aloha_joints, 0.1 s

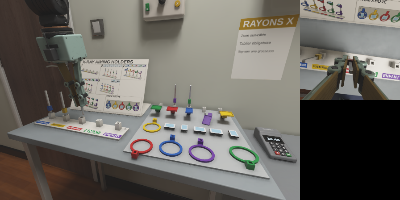R joints -5 20 139 -6 12 11, 551 38 112, 15 -1 -99, 1 -100 1, 12. Torso joints 50. Camera 135 -400 284, 90 30 -31, 31 -95 -1
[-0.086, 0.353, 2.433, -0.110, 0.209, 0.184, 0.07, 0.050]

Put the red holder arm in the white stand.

[-0.094, 0.356, 2.433, -0.052, 0.214, 0.138, 0.00, 0.050]
